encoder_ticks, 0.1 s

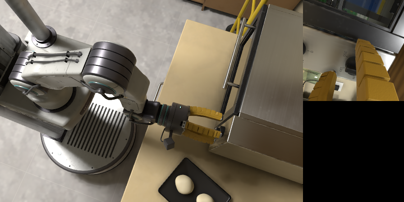R joints -3 45 134 -89 -125, 605 27 192, 100 5 1, -3 57 82, 59. Torso joints 541. Camera 472 -157 955, -9 26 -96, 94 33 0
2016,2555,3578,1031,627,59,541

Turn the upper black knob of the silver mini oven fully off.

2014,2543,3639,985,629,66,541
